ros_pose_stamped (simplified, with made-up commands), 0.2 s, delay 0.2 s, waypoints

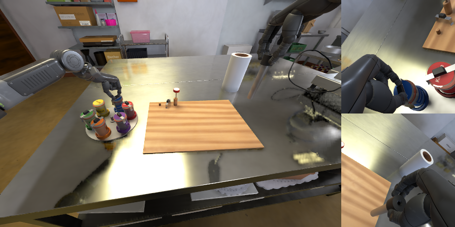R 528 -275 319, 0 0 -100, 100 0 0, 23, tips 15 27 124, 23 65 125, 6 66 125, -10 43 56, -22 42 51. L 674 268 100, 4 -2 -100, -85 52 -4, 5, tips 15 -34 123, 15 -63 125, 7 -45 63, -10 -42 56, -22 -42 51. Base. Head 0 30. Camera 171 -1 415, 76 0 -65, 0 -100 0
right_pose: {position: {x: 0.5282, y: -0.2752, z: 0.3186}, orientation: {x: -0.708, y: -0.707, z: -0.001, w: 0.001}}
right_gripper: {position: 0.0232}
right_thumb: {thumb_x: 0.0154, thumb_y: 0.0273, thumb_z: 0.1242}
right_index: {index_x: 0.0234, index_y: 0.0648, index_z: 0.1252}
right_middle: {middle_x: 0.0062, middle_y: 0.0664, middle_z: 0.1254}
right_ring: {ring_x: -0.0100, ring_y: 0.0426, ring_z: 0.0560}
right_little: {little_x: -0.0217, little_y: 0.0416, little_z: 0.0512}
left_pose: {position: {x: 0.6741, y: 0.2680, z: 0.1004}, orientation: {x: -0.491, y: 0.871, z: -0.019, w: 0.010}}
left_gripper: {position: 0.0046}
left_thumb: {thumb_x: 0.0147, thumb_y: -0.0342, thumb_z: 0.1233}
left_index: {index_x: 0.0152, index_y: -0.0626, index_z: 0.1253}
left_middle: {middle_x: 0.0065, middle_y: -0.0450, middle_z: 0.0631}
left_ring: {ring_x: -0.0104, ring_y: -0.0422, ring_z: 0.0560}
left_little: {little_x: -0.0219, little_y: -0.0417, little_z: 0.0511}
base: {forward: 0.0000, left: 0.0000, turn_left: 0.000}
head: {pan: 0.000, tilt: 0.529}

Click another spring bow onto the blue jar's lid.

right_pose: {position: {x: 0.5298, y: -0.2746, z: 0.3191}, orientation: {x: -0.708, y: -0.707, z: -0.001, w: 0.001}}
right_gripper: {position: 0.0086}
right_thumb: {thumb_x: 0.0156, thumb_y: 0.0473, thumb_z: 0.1182}
right_index: {index_x: 0.0227, index_y: 0.0587, index_z: 0.1229}
right_middle: {middle_x: 0.0061, middle_y: 0.0536, middle_z: 0.1207}
right_ring: {ring_x: -0.0101, ring_y: 0.0429, ring_z: 0.0558}
right_little: {little_x: -0.0212, little_y: 0.0412, little_z: 0.0515}
left_pose: {position: {x: 0.6746, y: 0.2695, z: 0.1050}, orientation: {x: -0.491, y: 0.871, z: -0.012, w: 0.005}}
left_gripper: {position: 0.0000}
left_thumb: {thumb_x: 0.0163, thumb_y: -0.0468, thumb_z: 0.1195}
left_index: {index_x: 0.0175, index_y: -0.0480, index_z: 0.1207}
left_middle: {middle_x: 0.0065, middle_y: -0.0447, middle_z: 0.0636}
left_ring: {ring_x: -0.0105, ring_y: -0.0421, ring_z: 0.0557}
left_little: {little_x: -0.0211, little_y: -0.0407, little_z: 0.0516}
head: {pan: 0.001, tilt: 0.528}
